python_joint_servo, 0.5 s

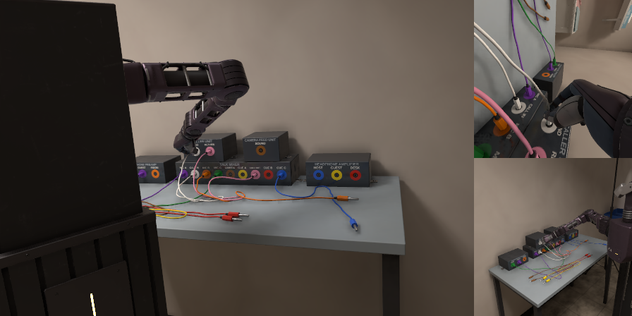R joints 87 105 -114 102 16 -12 12, 393 -568 128, 39 -67 -63, 87 50 0, 0, tips 16 34 104, 14 47 105, 6 38 53, -8 36 48, -18 35 43. Torso joints 646. Base. Camera -783 171 363, 76 -62 -19, -64 -77 -8
arm.servo_j([1.516, 1.833, -1.985, 1.774, 0.279, -0.217, 0.202])
arm.gripper.move(0.000)
arm.move_thumb(0.016, 0.034, 0.104)
arm.move_index(0.014, 0.047, 0.105)
arm.move_middle(0.006, 0.038, 0.053)
arm.move_ring(-0.008, 0.036, 0.048)
arm.move_little(-0.018, 0.035, 0.043)
torso.move(0.646)
base.move(0.000, 0.000, 0.000)

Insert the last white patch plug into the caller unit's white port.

arm.servo_j([1.488, 1.789, -1.971, 1.672, 0.304, -0.159, 0.199])
arm.move_thumb(0.014, 0.039, 0.101)
arm.move_index(0.015, 0.041, 0.102)
arm.move_middle(0.006, 0.037, 0.056)
arm.move_ring(-0.008, 0.034, 0.049)
arm.move_little(-0.018, 0.034, 0.045)
